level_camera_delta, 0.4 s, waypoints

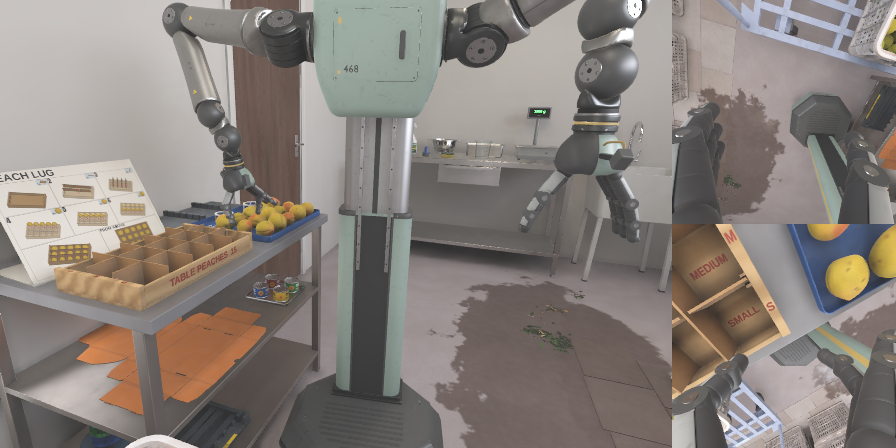R -273 300 1154, 14 98 13, 68 -19 70, 75, tips 0 -48 145, 23 98 134, 0 44 147, -23 99 132. L 393 165 605, 0 100 0, -98 0 18, 126, tips 0 76 145, 23 -74 147, 0 -74 147, -23 -74 147. Base. Camera 421, 1 27 96, 100 -2 0

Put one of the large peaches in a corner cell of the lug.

R535502640503536498501t500500500i500504497m500501500r500502498 L500501500 B500500500
